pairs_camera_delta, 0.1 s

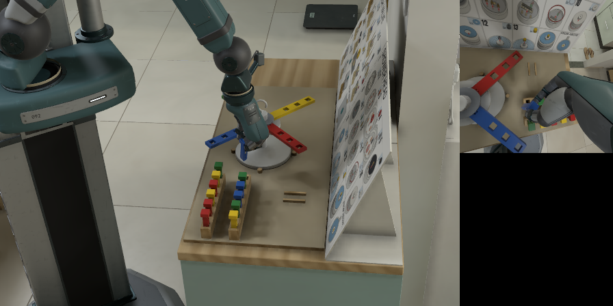R 33 -26 1605, -23 41 88, 56 80 -22, 5, tips 15 33 124, 16 60 125, 7 44 63. Base. Camera 1061, -6 -81 -59

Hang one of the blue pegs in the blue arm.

position x=-3 y=-12 z=+0 rotation rx=+3.4 ry=+16.5 rz=+17.4 grip=-5 thumb thumb_x=+1 thumb_y=+10 thumb_z=-2 index index_x=+2 index_y=-10 index_z=-3 middle middle_x=+0 middle_y=+0 middle_z=+0
